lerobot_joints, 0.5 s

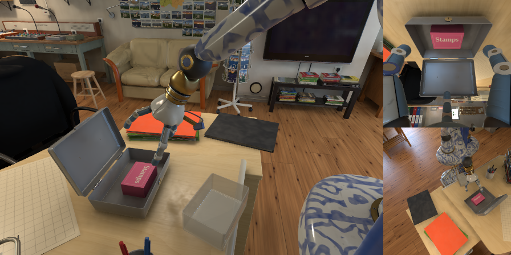R joints -68 32 9 97 8 23 -83, 195 589 190, 0 49 -87, -86 44 25, 140, tips 0 -79 146, 68 39 147, -67 39 147. Torso joints 516. Camera -276 375 524, 84 18 -51, 21 -98 0
{"j1.pos": -67.5, "j2.pos": 32.3, "j3.pos": 8.5, "j4.pos": 96.6, "j5.pos": 8.5, "j6.pos": 23.4, "j7.pos": -83.1, "grip.pos": 99, "thumb_x.pos": 0.0, "thumb_y.pos": -78.6, "thumb_z.pos": 146.3, "index_x.pos": 67.6, "index_y.pos": 39.4, "index_z.pos": 146.7, "middle_x.pos": -67.3, "middle_y.pos": 38.6, "middle_z.pos": 146.8, "t1.pos": 516.4}

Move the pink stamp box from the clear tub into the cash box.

{"done": true}
